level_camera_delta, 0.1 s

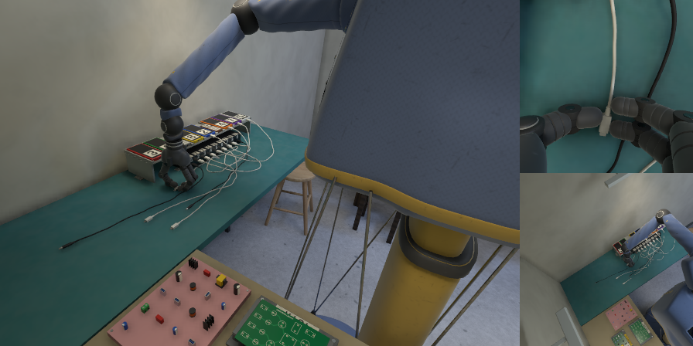R -288 627 959, 0 100 0, 97 0 -25, 8, tips 0 -16 158, 15 14 160, -15 15 160. Base. Camera 629, 3 49 87, 100 -5 0

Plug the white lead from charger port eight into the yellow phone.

R500502500500500500498t500498500i500496500m500501500 B500500500
